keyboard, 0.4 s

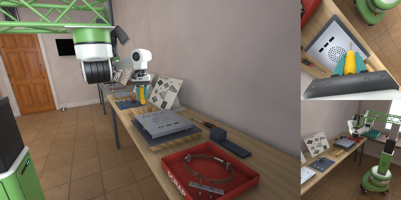R -57 226 814, 0 100 0, -99 0 13, 27. Base. Camera 479, -2 29 96, 100 5 0

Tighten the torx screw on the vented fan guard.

> f6 x27
